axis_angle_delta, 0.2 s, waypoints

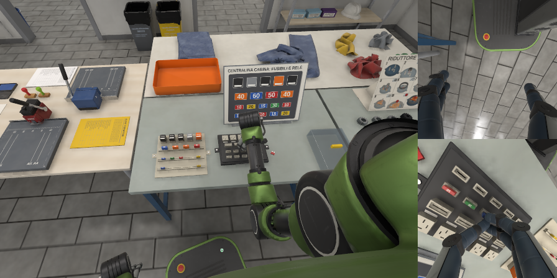R 494 -355 861, -4 16 -99, -47 87 16, 0, tips 0 -4 145, 12 5 146, -12 5 146. L 129 253 720, 4 2 -100, -99 11 -4, 126, tips 0 75 145, 12 -74 147, -12 -74 147. Base. Head -21 56. Camera 98 -25 1655, 52 -20 -83, -35 -94 0

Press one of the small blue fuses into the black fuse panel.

right position: -0.2 0.2 -1.4; thumb: 0.0 2.5 -1.6; index: 0.0 -2.2 -1.2; middle: 0.0 -2.1 -1.1
left position: 0.0 0.0 0.0; rotation: 0.44 -0.69 -0.58 0.2
head: -0.1 0.0
